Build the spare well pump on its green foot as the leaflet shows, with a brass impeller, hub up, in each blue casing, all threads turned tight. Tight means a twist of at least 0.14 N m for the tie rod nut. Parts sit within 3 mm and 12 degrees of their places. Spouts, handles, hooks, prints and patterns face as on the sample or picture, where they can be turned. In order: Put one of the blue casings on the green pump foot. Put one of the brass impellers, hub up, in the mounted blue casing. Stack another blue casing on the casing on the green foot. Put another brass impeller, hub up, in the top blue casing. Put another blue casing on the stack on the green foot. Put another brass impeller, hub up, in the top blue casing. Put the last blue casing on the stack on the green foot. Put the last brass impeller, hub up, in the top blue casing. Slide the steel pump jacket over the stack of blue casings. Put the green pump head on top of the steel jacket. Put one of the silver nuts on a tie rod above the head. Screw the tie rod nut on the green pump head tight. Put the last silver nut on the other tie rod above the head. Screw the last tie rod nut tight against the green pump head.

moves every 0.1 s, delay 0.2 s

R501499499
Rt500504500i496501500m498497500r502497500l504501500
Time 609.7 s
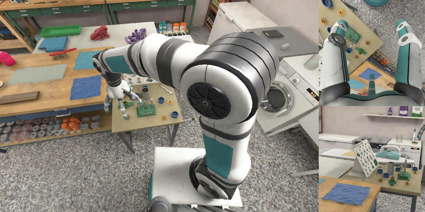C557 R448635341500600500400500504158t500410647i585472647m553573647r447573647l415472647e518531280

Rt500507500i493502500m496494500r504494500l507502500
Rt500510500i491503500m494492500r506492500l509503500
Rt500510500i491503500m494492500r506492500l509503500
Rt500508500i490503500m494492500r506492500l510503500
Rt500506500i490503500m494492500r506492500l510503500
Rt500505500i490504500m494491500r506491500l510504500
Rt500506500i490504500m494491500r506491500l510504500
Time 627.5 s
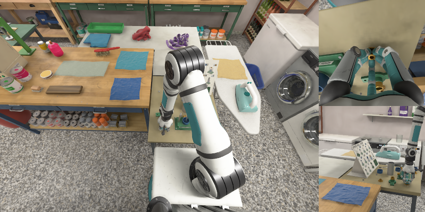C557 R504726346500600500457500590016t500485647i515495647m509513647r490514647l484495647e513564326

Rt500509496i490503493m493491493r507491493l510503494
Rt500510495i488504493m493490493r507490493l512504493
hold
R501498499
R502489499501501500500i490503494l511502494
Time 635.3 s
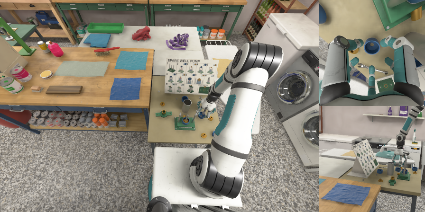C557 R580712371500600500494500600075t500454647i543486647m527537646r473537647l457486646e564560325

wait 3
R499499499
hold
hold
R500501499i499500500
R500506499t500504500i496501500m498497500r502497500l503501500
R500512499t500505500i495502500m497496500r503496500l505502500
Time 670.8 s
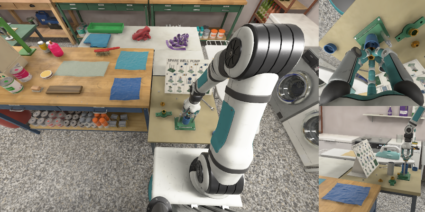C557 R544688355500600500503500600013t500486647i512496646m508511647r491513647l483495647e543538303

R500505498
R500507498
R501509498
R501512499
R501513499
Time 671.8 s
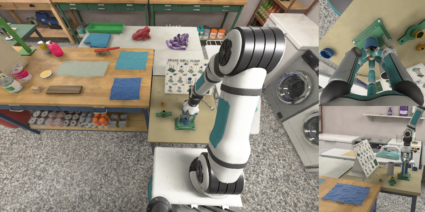C557 R544697354498600497506503600013t500486647i512496646m508511647r491513647l483495647e543543311

R501499499500501500500t499507496i494503496m494493495r505490494l511502494
Rt500503499i498501499m498498499r502496499l504501499
Rt500499500i500499500m500501500r500501500l499500500
Ri501500500
Rt500499499m500501499r499500499
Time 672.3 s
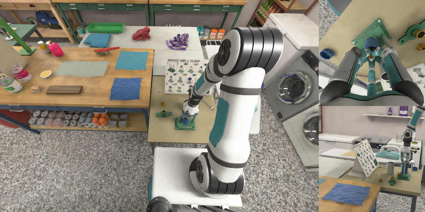C557 R544698354498600497507503600014t500485647i513496646m508511647r490513647l483495647e543543311

Ri501500499m500501499r499500499l500499499
Rt500497500i503499500m502502500r498502500l497499500
Rt500494500i506498500m504505500r497504500l494498500
Rt500495500m503504500r498503500l496498500
Rt500498500r499501500l499499500
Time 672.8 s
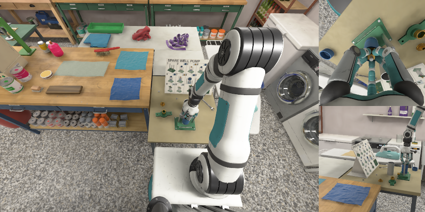C557 R544698354498600497507503600019t500483647i515496646m509513647r489515647l481494647e543543311

R501495499t500499500i503499500m502502500r499501500l499499500
R501486499t500496500i505498500m503504500r498503500l496499500
R501476498t500492500i508497500m505507500r496506500l493498500
R503469497t500490500i510496500m506508500r494508500l490497500
R512468494500499500500t500489500i511496500m507509500r493509500l489496500
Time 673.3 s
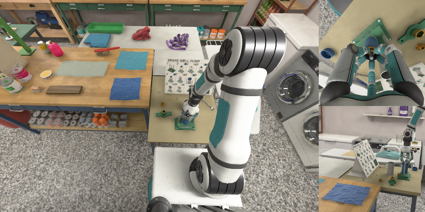C557 R544695354498600497507503600029t500477647i521493646m513518646r487518647l476492647e543542309

R527473489t500489499i511496500m507510500r493510500l489496500
R539483484t500489499i511496500m507510500r493510500l489496500
R546493480500499500500t500491500i510497500m506509500r494509500l491497500
R547503480501499499500
R545512480m502503500l498500500
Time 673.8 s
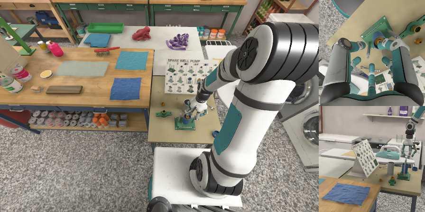C557 R553681350498600498506502600062t500460646i536488646m523531646r477531647l461487647e547534296

R543520482500499499500
R540526482500499499500l501500500
R539529483l501500500
R539530483501499499500
R537529484
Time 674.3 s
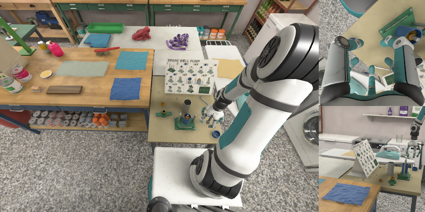C557 R576689341499600499504501600075t500455647i543486646m526537646r473537647l456486647e558536297

R535528485
R529527487
R521525490501500498500
R513520493
R506514496500499499500
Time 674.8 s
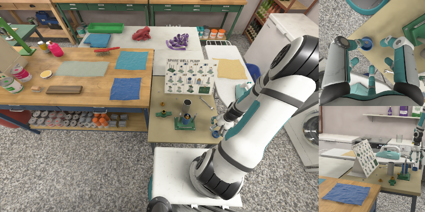C557 R595704333499600500503500600075t500455647i543486646m526537646r473537647l457486647e575546304

R502509498
R500504499500500500500
R500501499
hold
hold
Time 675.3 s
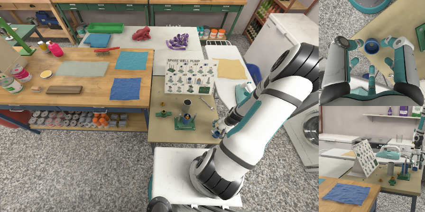C557 R599712331500600500502500600075t500455647i543486646m526537646r473537647l457486647e580552308

hold
hold
R499499499
R498499499
hold
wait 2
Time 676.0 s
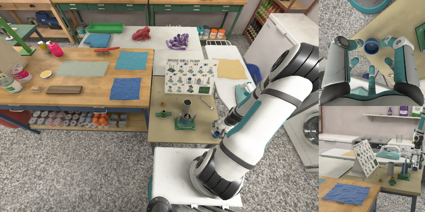C557 R598712331500600500503500600075t500455647i543486646m526537646r473537647l457486647e580552308

R500505499t500504500i497501500m498497500r502497500l503501500
R500512499t500505500i496501500m497496500r503495500l505502500
R500518499t500505500i496501500
R500520499t500505500i496501500m498496500r503495500l505502500
R500518499t500505500i496502500m498496500r503496500l505501500
R500514499t500505500i496502500m497496500r503496500l505501500
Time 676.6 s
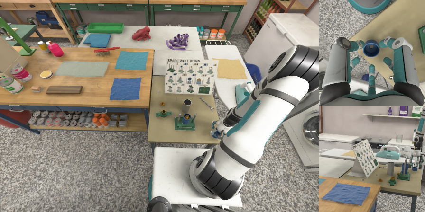C557 R598717331500600500503500600066t500460647i540487646m524534646r476533647l461487647e582555310

R500510499t500505500i496501500m497496500r503496500l505501500
R499507498t500505500i496501500m497496500r503496500l505502500
Rt500505500i496501500m497496500r503496500l505502500
Rt500501500i496501500m497496500r501499500l505502500
Rt500500499i496501500m500501500l500500499
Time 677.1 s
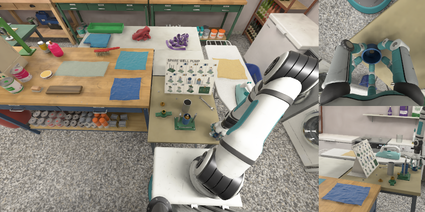C557 R598724331500600500503500600052t500467647i534489646m520528646r480528647l467489647e585562314

Ri496501500l500500499
R500500499t500505498i497501499m497496498r504494498l506502498
Rt500509498i493502497m493491497r507490496l511504497
Rt500511497i489504495m491488495r509487494l515505495
hold
R499494500
R497484500
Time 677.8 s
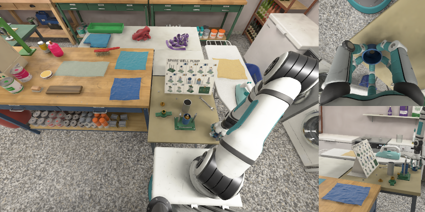C557 R598724331500600500503500600048t500469647i530490646m519526647r481527647l470490647e585562314

R490473503
R480464507
R471459511
R466458513
R464459514
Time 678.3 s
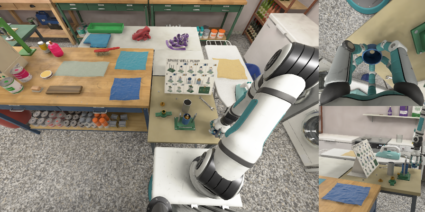C557 R592712334500600500503500600048t500469647i530490646m519526646r481527647l470490647e578553311

R464460514
R464460514
R465460515
R463462515
R461466516500501501500
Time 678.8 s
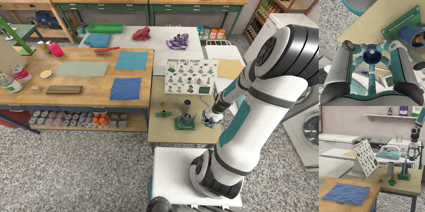C557 R574690342501600500503500600048t500469647i530490646m519526646r481527647l470490647e559538300

R458476517
R455489519
R459504517
R469515514
R481519508m491490495r507487495l513504495
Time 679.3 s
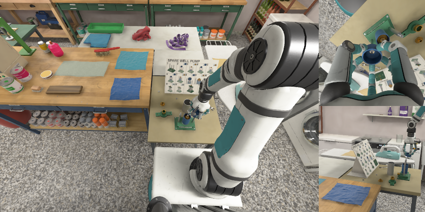C557 R551678351501600500503500600048t500469647i530490646m519526646r481527647l470490647e546532292

R491516504
R497510500
R500504499
R500501499
hold
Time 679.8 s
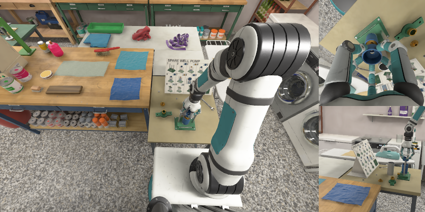C557 R544686354500600500503500600048t500469647i530490646m519527646r481526647l470490647e542536301

hold
hold
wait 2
R503499498
hold
hold
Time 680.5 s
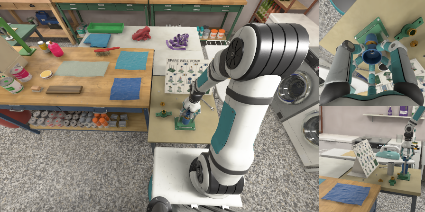C557 R543686354500600500503500600048t500469647i530490646m519527646r481526647l470490647e542536301

hold
R501502499
R501505499500500499500
R501507499
R500508499
R501510499
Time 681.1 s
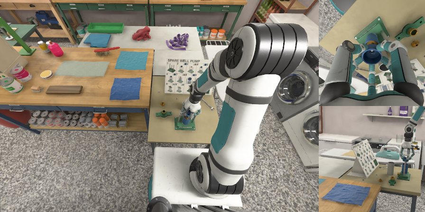C557 R544687354501600500504500600048t500469647i530490646m519527646r481526647l470490647e543537302

R501511499
R501510499
R501508499
R501504499i489502496
hold
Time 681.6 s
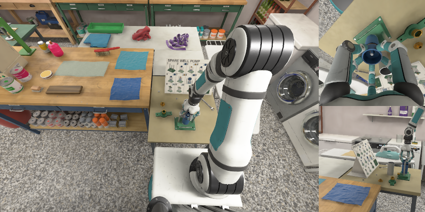C557 R544693354501600500503500600048t500469647i530490646m519527646r481526647l470490647e542540307

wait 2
Rt500505498i495501498m496495498r504494497l507502498
Rt500501500i499500500m500499500r500499500l501500500
Rt500499500i501500500m500501500r500501500l499500500
Rm500501500
Rt500499500i501500500m500501500r499500500
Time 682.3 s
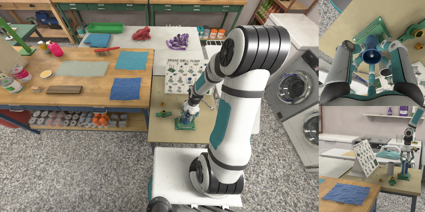C557 R544694354501600500503500600050t500468647i531490646m520527647r480527647l469490647e543541308

Rt500499500m501501500r499500500l499500500
Rt500495500i504498500m503504500r497504500l495498500
Rt500492499i508497500m505506499r496506499l492497499
Rt500490499i511497500m506508499r495507499l491497499
Ri508498500m504505500
Ri503499500
R501498499t500502500i498501500m499499500r502498500l502501500
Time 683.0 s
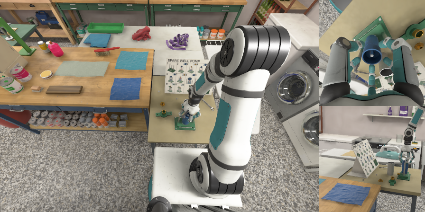C557 R544694354501600500503500600069t500458646i540487647m525535646r475534647l460487646e543541308

R500489499t500506500i494502500m497495500r504494500l506502500
R499479501t500509500i491503500m495493500r506492500l509503500
R492470508t500510500i489503500m494491500r506491500l510503500
R484468517t500510500i490503500m493491500r503496500l510503500
R474481528500499500500t500504500i495502500m497496500r503496500l504501500
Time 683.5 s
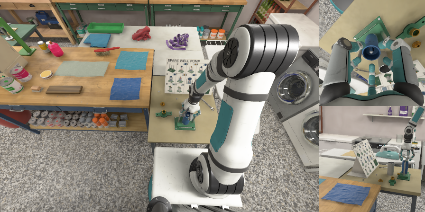C557 R543688355501600500504500600058t500463646i536489647m522531646r479529647l465489646e542538304

R468498535t500503500i496501500m497496500r502497500l504501500
R466514537500499500500t500503499i495502498m498496498r504495498l504502498
R467522536t500501500i499500500m500499500r501499500l501500500
R468526534501499501500t500501499i498501499m499498499r501498499l502501499
R469526533t500503499i494502498m496495498r503495498l506502498
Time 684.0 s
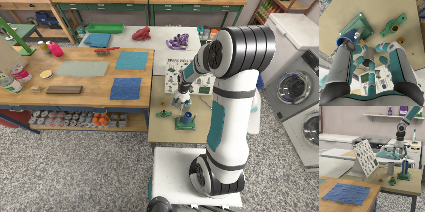C557 R528685372502600500502500600040t500472646i526492646m517523646r484523646l473491646e536541308

R470527532501499501500t500499500i500500501m500501500r500499500l500500501
R470527533t500502500i497501499m498498499r502497499l503501499
R471526532500499501500t500498502i504499502m502503502r498503502l497499502
R472526529t500499501i503499501
R478525523501499501500l497499501
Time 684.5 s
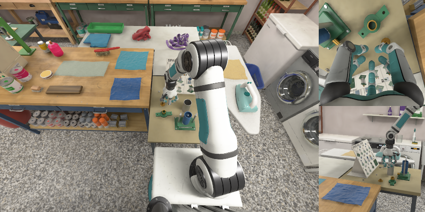C557 R511700390501600500501500600036t500473646i523492645m515521645r485520645l476492645e527557325

R484523516
R492517509
R497512504
R499506501
R500503499
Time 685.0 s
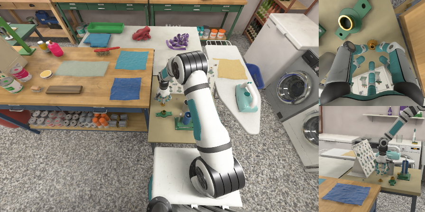C557 R502712400500600500500500600041t500472647i527491647m517523647r483523647l473491646e521573333

hold
hold
hold
R501505499t500503500i497501500m498497500r503497500l503501500
R501511499t500505500i495501500m497496500r503496500l504501500
R501517499t500505500i495502500m497496500r504495500l505501500
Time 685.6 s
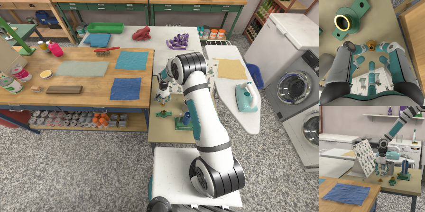C557 R502714400500600500500500600041t500472647i527491647m517523647r483523647l473491646e520575334

R501520499t500505500i495502500m497496500r503495500l505502500
R501518498t500505500i495502500m497496500r503495500l505502500
R501514498t500505500i495502500m497496500r504495500l505502500
R501509499t500505500i495502500m497495500r504495500l505502500
R501506499t500505500i494502500m497495500r504495499l505502500
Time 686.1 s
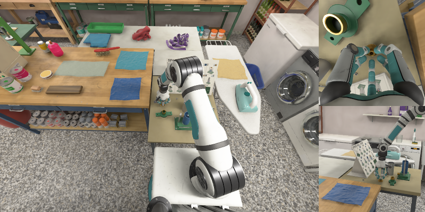C557 R502722400500600500500500600028t500478647i521493647m513518647r487517647l478493647e519581337

R501503499t500505500i494501500m496495500r501499499l505502500
Rt500500499i494502500m496495500l501500500
Rt500502499i497501499m498498499r501497499l503501499
Rt500505497i493502495m496495496r505492496l507502496
Rt500509496i489503493m494492493r508489494l513504493
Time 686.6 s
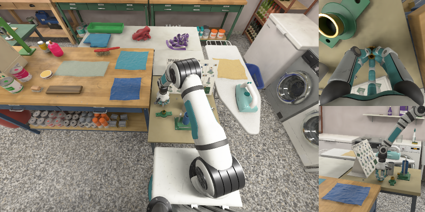C557 R502726400500600500500500600016t500484647i515496648m509512648r491514647l483495648e519584338

Rt500510495i487504491m492490492r509488492l515505491
R501497499i487504492m493490493l514505492
R503489497r507488493
R505479494500498501500
R513470487500495501500
